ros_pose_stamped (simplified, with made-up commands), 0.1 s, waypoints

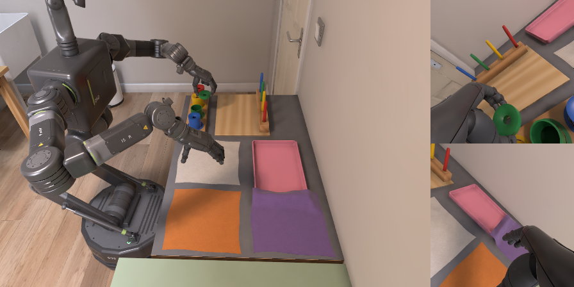R 531 -262 211, 0 0 -100, 97 26 0, 96, tips 15 -12 123, 21 106 124, 4 106 125, -13 107 122, -28 104 102. L 446 255 122, 1 1 -100, -99 -12 -1, 47, tips 15 -14 124, 24 -77 125, 6 -76 125, -10 -42 56, -22 -42 51. Base. Camera 696 -934 891, -13 73 -67, 99 14 -4
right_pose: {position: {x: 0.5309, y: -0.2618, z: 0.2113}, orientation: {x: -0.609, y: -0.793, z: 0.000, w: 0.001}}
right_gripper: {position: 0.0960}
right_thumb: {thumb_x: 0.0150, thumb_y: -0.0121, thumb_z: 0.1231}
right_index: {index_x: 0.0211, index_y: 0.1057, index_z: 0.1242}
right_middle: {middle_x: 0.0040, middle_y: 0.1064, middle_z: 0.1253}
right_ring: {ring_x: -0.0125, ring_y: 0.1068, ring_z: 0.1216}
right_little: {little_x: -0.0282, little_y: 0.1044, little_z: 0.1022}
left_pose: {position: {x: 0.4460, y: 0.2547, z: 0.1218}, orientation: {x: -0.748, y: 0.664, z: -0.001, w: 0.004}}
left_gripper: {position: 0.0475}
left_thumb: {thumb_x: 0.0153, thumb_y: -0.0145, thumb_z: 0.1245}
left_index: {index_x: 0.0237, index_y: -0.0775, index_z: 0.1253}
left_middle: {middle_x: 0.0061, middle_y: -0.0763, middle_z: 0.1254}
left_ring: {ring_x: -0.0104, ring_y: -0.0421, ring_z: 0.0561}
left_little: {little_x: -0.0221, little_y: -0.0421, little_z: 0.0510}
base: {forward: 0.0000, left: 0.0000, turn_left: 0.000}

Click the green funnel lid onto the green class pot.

right_pose: {position: {x: 0.5305, y: -0.2614, z: 0.2119}, orientation: {x: -0.609, y: -0.793, z: -0.003, w: -0.001}}
right_thumb: {thumb_x: 0.0149, thumb_y: -0.0120, thumb_z: 0.1231}
right_index: {index_x: 0.0211, index_y: 0.1056, index_z: 0.1243}
right_middle: {middle_x: 0.0039, middle_y: 0.1063, middle_z: 0.1253}
right_ring: {ring_x: -0.0126, ring_y: 0.1067, ring_z: 0.1216}
right_little: {little_x: -0.0282, little_y: 0.1043, little_z: 0.1022}
left_pose: {position: {x: 0.4181, y: 0.2147, z: 0.1122}, orientation: {x: -0.757, y: 0.653, z: 0.003, w: -0.002}}
left_gripper: {position: 0.0326}
left_thumb: {thumb_x: 0.0174, thumb_y: -0.0479, thumb_z: 0.1156}
left_index: {index_x: 0.0217, index_y: -0.0589, index_z: 0.1214}
left_middle: {middle_x: 0.0058, middle_y: -0.0589, middle_z: 0.1194}
left_ring: {ring_x: -0.0101, ring_y: -0.0419, ring_z: 0.0562}
left_little: {little_x: -0.0214, little_y: -0.0413, little_z: 0.0506}
base: {forward: 0.0001, left: 0.0006, turn_left: 0.000}
